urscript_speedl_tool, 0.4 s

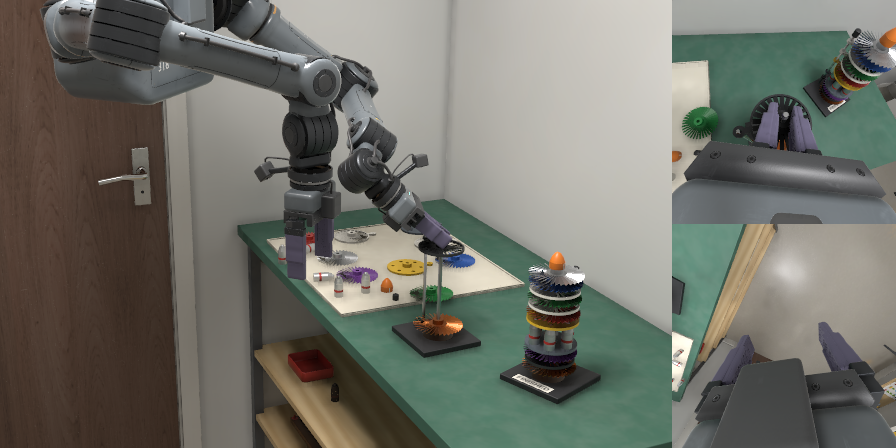R -38 584 1493, 0 100 0, -38 0 -92, 94. L 208 672 1839, 76 65 2, 3 0 -100, 19. Base. Camera 893, 0 33 94, 100 0 0

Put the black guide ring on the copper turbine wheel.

speedl(in_tool([0.000, 0.000, 0.000, 0.00, 0.00, 0.00]), a=5) # right
rq_move(0) # right
speedl(in_tool([-0.070, -0.001, 0.059, 0.00, 0.00, 0.00]), a=5) # left
rq_move(254) # left
set_base([0.000, 0.000, 0.000])
